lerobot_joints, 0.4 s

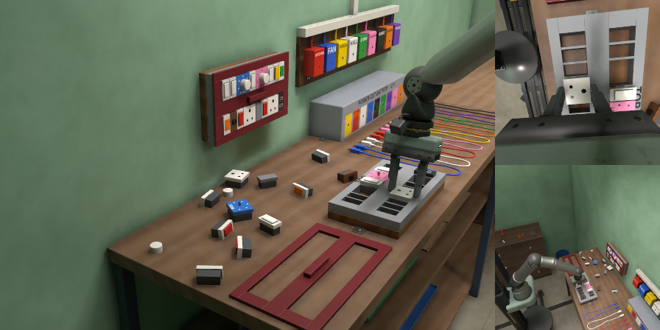R joints 37 34 26 104 -7 48 -99, 530 -114 57, 0 16 -99, 100 -1 0, 45. Torso joints 433. Base. Camera 199 909 546, 55 -74 -39, -81 -59 -1
{"j1.pos": 36.9, "j2.pos": 34.3, "j3.pos": 26.0, "j4.pos": 103.5, "j5.pos": -7.0, "j6.pos": 47.6, "j7.pos": -99.5, "grip.pos": 41, "t1.pos": 433.0, "forward.pos": 0.0, "left.pos": 0.0, "turn_left.pos": 0.0}

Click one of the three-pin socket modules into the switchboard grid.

{"j1.pos": 37.0, "j2.pos": 34.2, "j3.pos": 26.0, "j4.pos": 103.3, "j5.pos": -6.9, "j6.pos": 47.9, "j7.pos": -99.6, "grip.pos": 50, "t1.pos": 433.8, "forward.pos": 0.0, "left.pos": -0.2, "turn_left.pos": 0.0}
